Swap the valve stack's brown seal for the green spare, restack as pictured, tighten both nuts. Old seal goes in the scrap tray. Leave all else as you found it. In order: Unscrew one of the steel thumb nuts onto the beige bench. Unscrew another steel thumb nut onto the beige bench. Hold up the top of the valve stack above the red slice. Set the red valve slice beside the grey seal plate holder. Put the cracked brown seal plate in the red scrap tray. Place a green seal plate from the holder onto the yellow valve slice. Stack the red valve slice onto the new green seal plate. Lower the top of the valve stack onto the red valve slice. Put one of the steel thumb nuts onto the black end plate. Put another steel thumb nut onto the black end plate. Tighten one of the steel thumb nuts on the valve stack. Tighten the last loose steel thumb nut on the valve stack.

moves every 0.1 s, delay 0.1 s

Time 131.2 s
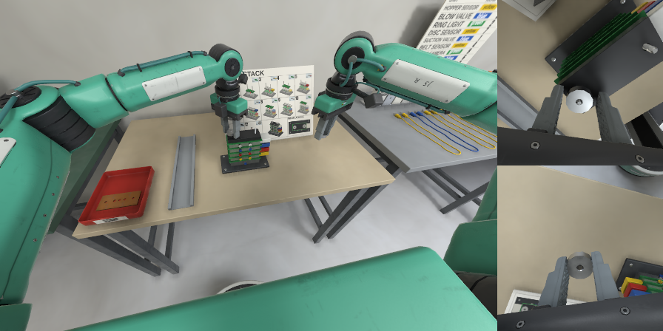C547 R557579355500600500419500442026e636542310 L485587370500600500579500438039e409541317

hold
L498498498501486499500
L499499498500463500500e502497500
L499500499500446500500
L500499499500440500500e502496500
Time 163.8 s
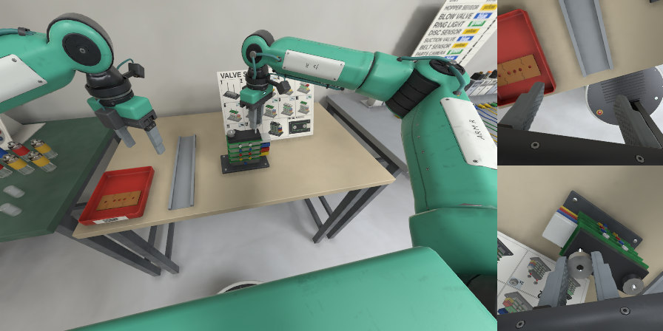C547 R506581372500600500443500418026e593537339 L435570331500600500596500472080e360537282

R501506499
R500504499
R501504499
R501501499
hold
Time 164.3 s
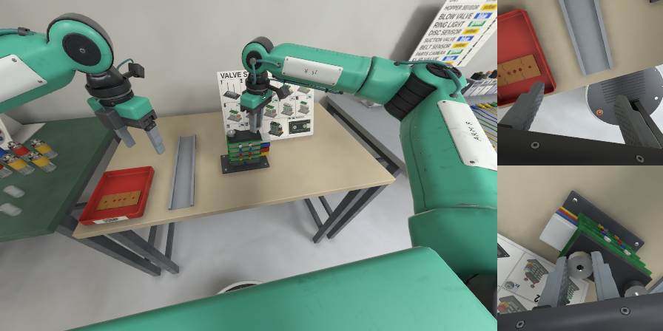C547 R506584372500600500444500417026e594538339 L435570331500600500596500472080e360537282

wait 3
R501498498
hold
R502498498
hold
hold
R502500498 L501498499
R502501498
R502504498 L501499499
R502507498
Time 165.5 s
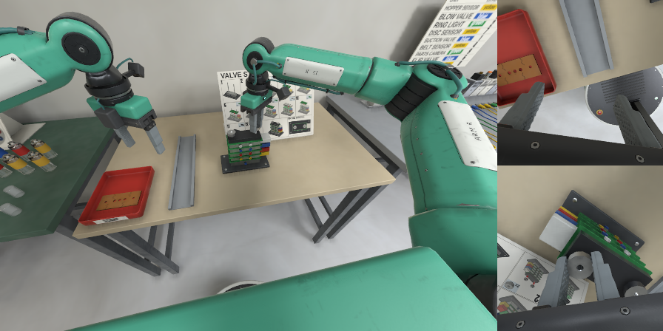C547 R507584372499600501444500417026e594538339 L435569331500600500596500472080e361537282

R502507498
R502504498500504500500
R502502498500524500500
R502501498499546499500e497494500
R502500498499558499500
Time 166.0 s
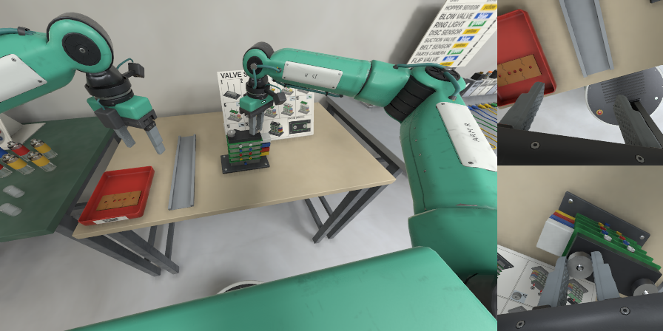C547 R507587372499600501427500432026e594539339 L435570331500600500596500472080e361537281

R502500498500561500500
R502500498499561500500
R502500498499561500500e498493499
R502500498500561500500
R502500498500560500500
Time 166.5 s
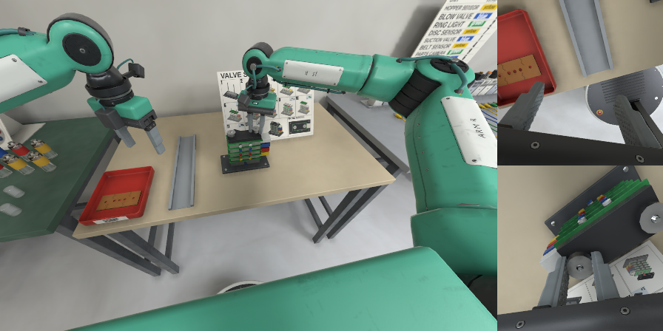C547 R507587372500600501406500535026e594535338 L435570331500600500596500472080e360537282

R501500498499561500500e497492499
R501500498499561500500
R501500498500561500500
R501500498500560500500
R501500498500561500500e496491499
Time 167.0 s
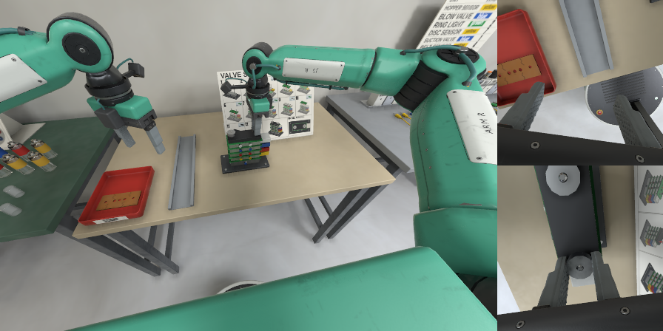C547 R507587372500600500490500599026e594531337 L435570331500600500596500472080e361537282

R501500498500560500500
R501500498500560500500
R501500498499560500500e496491498
R501500498500560500500
R501500499500560500500
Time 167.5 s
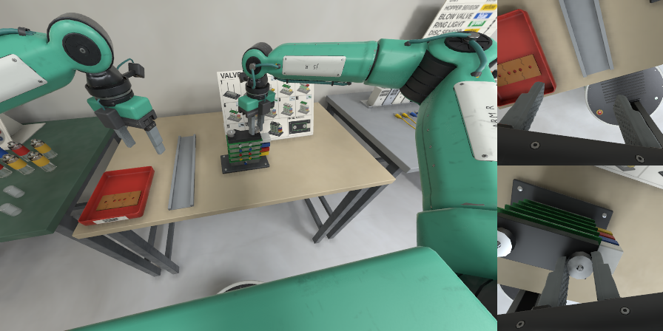C547 R507587372500600500584500554026e593526336 L435570331500600500596500472080e360537282

R501500499500560500500
R501500499500561500500e495487497
R501500499500560500500
R501499499500559500500
R501499499500559500500
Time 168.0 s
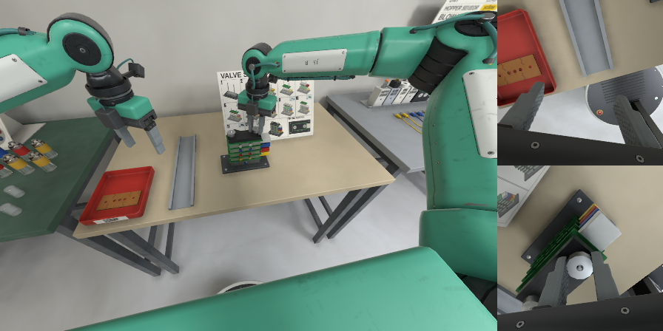C547 R507587372500600500586500448026e591520334 L435570331500600500596500472080e361537282

R501499499500560500500e494487496
R501499499500560500500
R501499499500556500500
R501499498500536500500
R501499498500513500500
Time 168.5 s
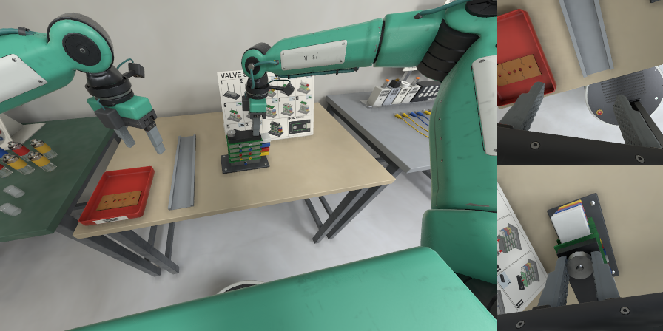C547 R507587372500600500498500400026e589513332 L435570331500600500596500472080e361537282

hold
hold
R501499498500499500513
hold
hold
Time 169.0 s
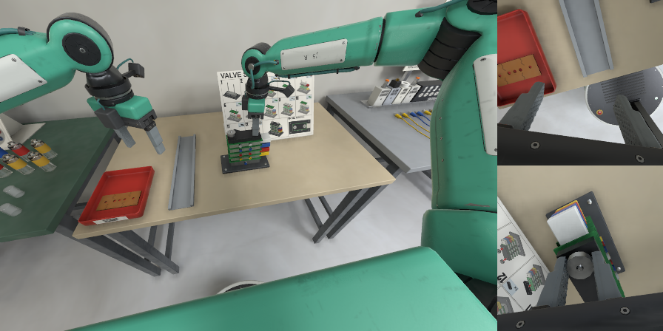C547 R507587372500600500493500400037e589512331 L435570331500600500596500472080e360537282

hold
R501499500500496500500
R501499500500475500500
R501499499500453500500
R501499499500442500500e504513505
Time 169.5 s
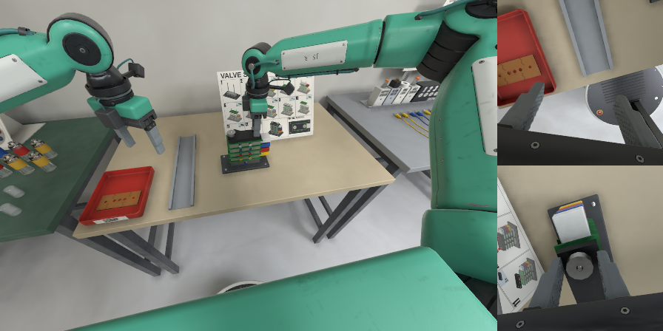C547 R507587372500600500518500402039e589513332 L435570331500600500596500472080e360537282

R500499499500440500500
R500499499500439500500
R500500499500440501500
R501500499500440501500e502514505
R501500499500439500500
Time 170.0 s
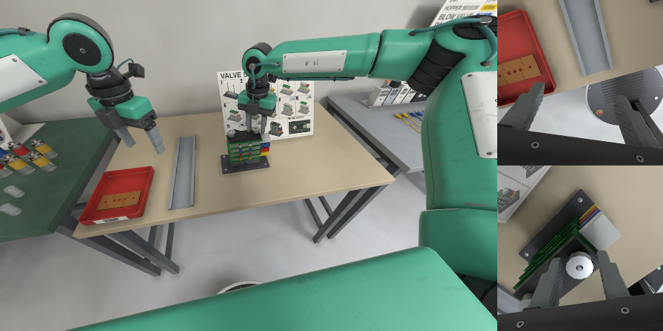C547 R507587372500600499596500472039e592521335 L435570331500600500596500472080e360537282

R500499499501439500500
R500499499500439500500
R501499499500440500500e501510503
R501500499500440501500
R501499499500439500500
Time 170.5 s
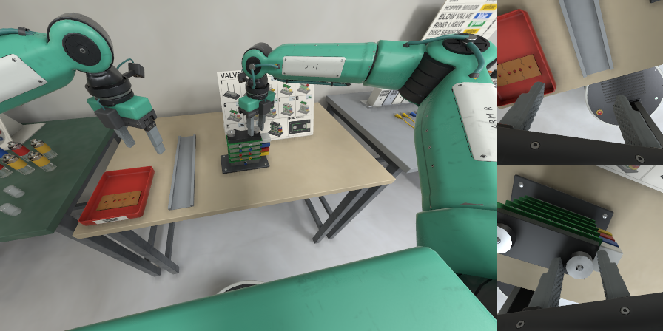C547 R507587372500600500567500575039e593527336 L435570331500600500596500472080e360537282

R501499499500439500500e499509503
R500499499500440500500
R500499499500440500500
R500500499500440500500
R501500499500440500500e500508502
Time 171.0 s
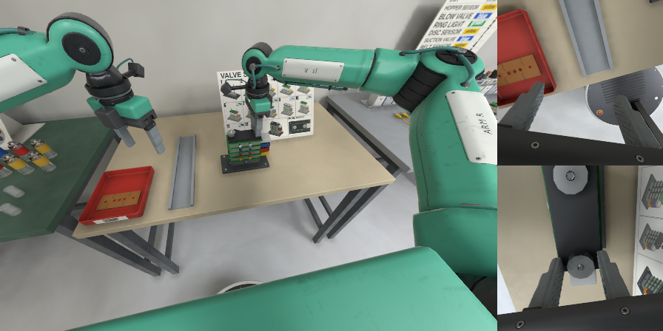C547 R507587372500600500462500592039e593532338 L435570331500600500596500472080e360537282

R501499498500440500500
R500499498500440500500
R500499499499439500500
R501500499499439500500e499507502
R500500499500440500500
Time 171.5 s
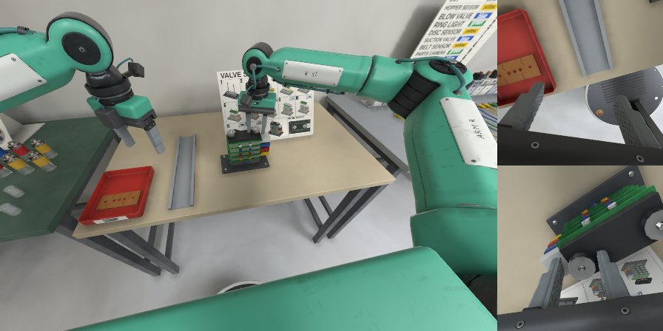C547 R507587372500600500400500506039e594536339 L435569331500600500596500472080e360537282

R500499499500445500500
R500499499500458500500
R501499499500472500461
R501499499500486500500
hold
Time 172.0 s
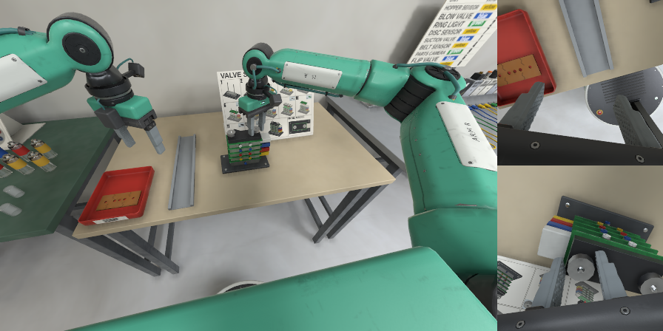C547 R507587372500600500424500435027e594539339 L435570331500600500596500472080e360537282

hold
R500499499500504500500
R500499499500524500500e498496500
R501499500500545500500
R501499500500555500500
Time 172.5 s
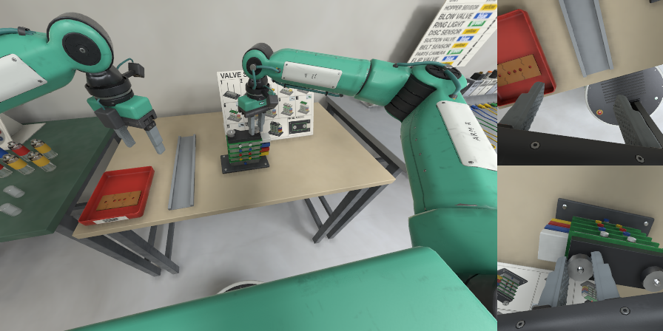C547 R507587372500600500412500453026e594539339 L435570331500600500596500472080e360537282

R501499500500557500500e498493499
R501499500500558500500
R502499500500558499500
R502499500500558499500
R502499500500557499500e498492499
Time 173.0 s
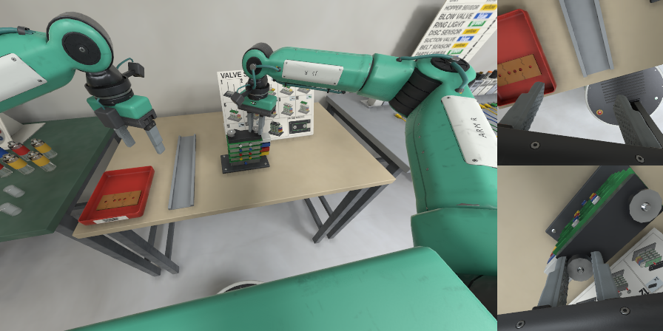C547 R506587372500600500415500553026e594535338 L435569331500600500596500472080e361537282

R503499500500558499500
R503499499500558499500
R503499499500557499500e497493499
R503499499500557499500
R503499498500558499500e497490498
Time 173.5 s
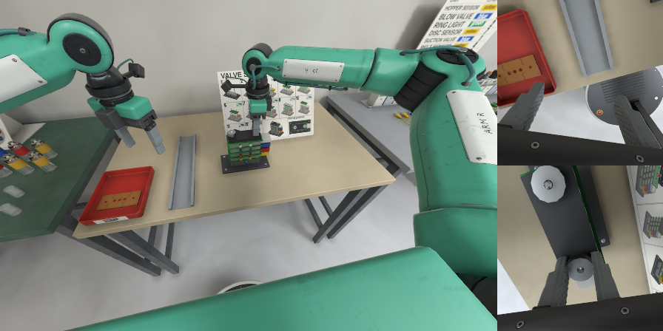C547 R506587372500600500504500600026e594531337 L435570331500600500596500472080e361537282

R503499498499558499500
R503499498499558499500
R503499497499557500500e497490498
R503499497499558500500
R502499497499558500500
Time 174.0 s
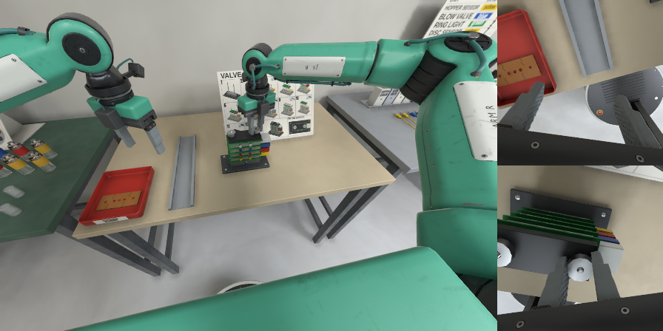C547 R507588372500600500589500545026e593526336 L435570331500600500596500472080e361537281

R502499496499557500500
R501499496499557500500e495489497
R501499496499558500500
R501499496499557500500
R500499497499557500500
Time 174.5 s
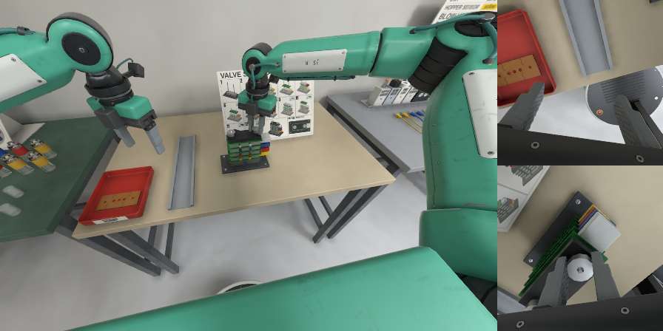C547 R507587372500600500583500444026e591520334 L435570331500600500596500472080e360537281

R500498497500557500500e495487496
R500498497500558501500
R499498497500554501500
R499498498500534500500
R499498498500512500500
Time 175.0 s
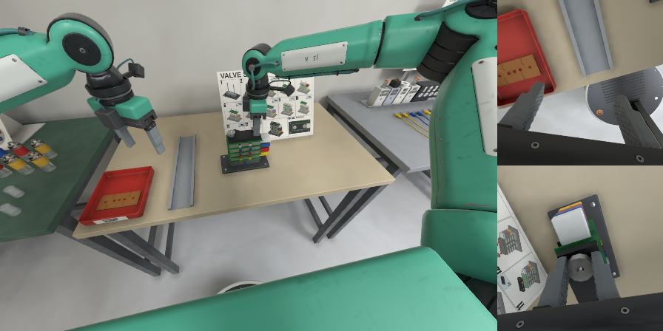C547 R507588372500600500498500400026e589513332 L435570331500600500596500472080e360537282

hold
hold
R499498498500500501513
hold
R500499499
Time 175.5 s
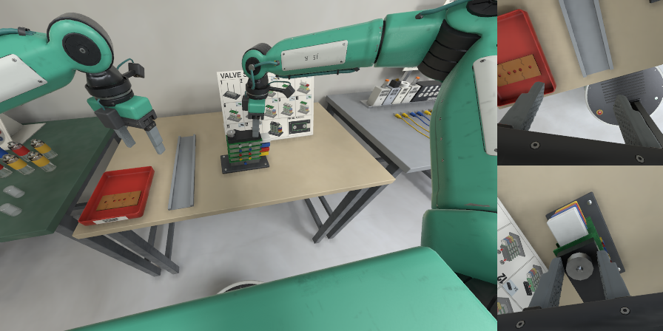C547 R507587372500600500493500400039e589513332 L435570331500600500596500472080e360537282

hold
R501500499500495500500
R501500499500475500500
R501499499500453500500e501511505
R501499499500442500500
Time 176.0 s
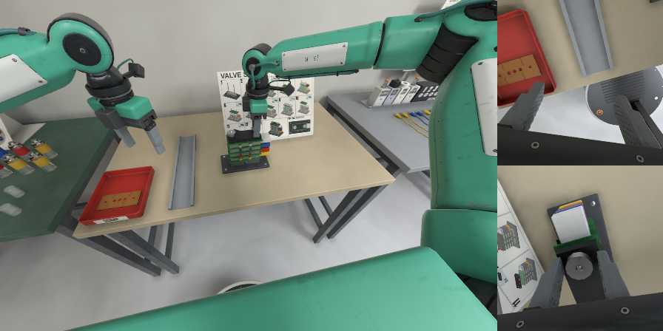C547 R507588372499600500518500402039e590514332 L435570331500600500596500472080e360537282

R500499499500439500500
R501500499500439500500
R501500499500440500500
R501499499501440500500e501511504
R501499499501439500500
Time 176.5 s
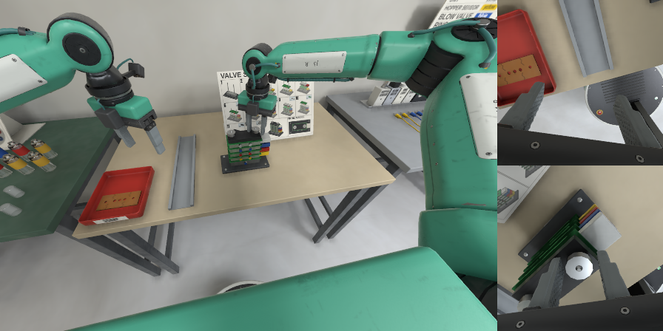C547 R507588372500600499596500472039e592522335 L435570331500600500596500472080e360537282

R500499499500439500500
R500500499500440500500
R501500499500440500500e501510503
R501499499500439500500
R501499499500440500500
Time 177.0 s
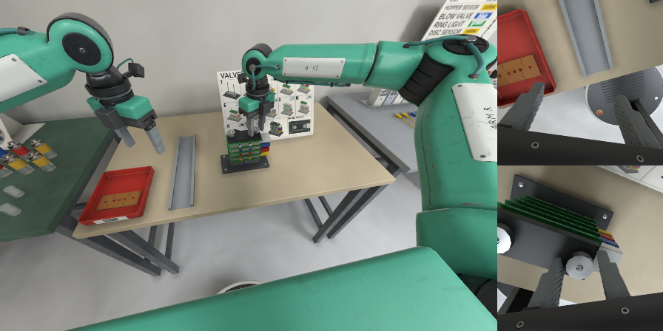C547 R507587372500600500566500575039e593527336 L435570331500600500596500472080e360537282

R500499499500440501500
R500500499500439500500e499509503
R501500499500439500500
R500499498500440500500
R501499499500440500500
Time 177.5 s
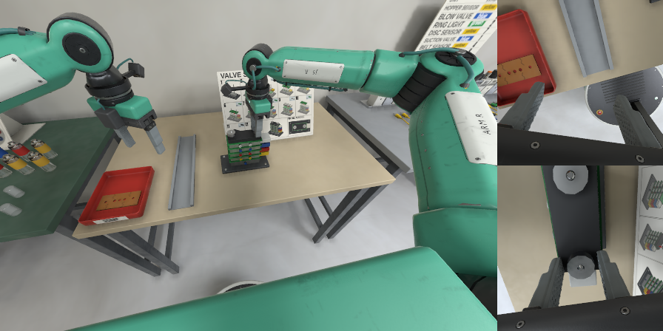C547 R507587372500600500461500592039e594532338 L435570331500600500596500472080e360537282

R500499499500440500500e499507502
R500499499499440500500
R500499499500439500500
R501500499500440500500
R501499499500440500500e498506502
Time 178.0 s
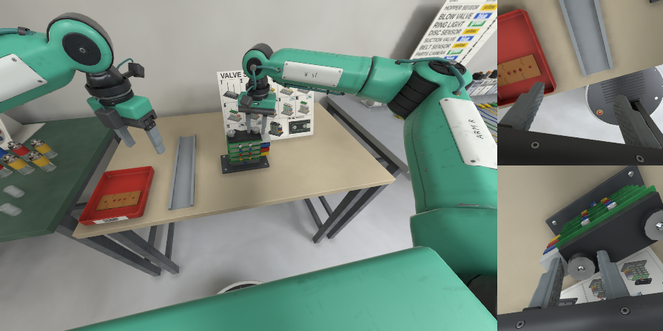C547 R507587372500600500400500506039e594537339 L435570331500600500596500472080e360537282

R500499499500444500500
R500499499500458500500
R501500499500473500461
R501499499500487500500
R500499499500496500500
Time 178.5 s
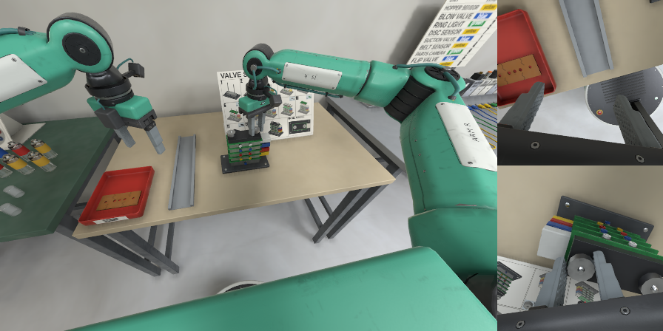C547 R507587372500600500424500435026e594539339 L435570331500600500596500472080e360537282

hold
R501499499500504500500
R501499499500523500500
R501499499500545500500e499493499
R501499499500555500500
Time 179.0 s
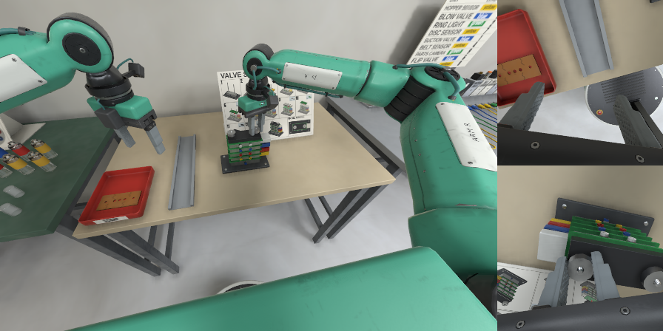C547 R507587372500600500412500453026e594539339 L435570331500600500596500472080e360537282

R501499499500557499500
R501499500500558499500
R502499500500558499500e498492499
R502499500500557499500
R502499499500557499500
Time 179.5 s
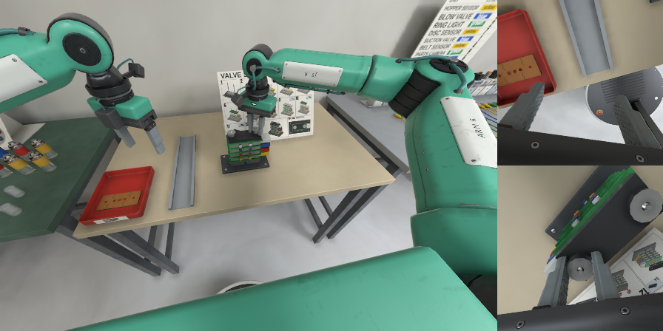C547 R506588372500600500415500553026e594536339 L435570331500600500596500472080e361537282

R502499499500558499500
R503499499500558499500e496491499
R503499499500558499500
R503499498499557499500
R503499498499557500500e498491498
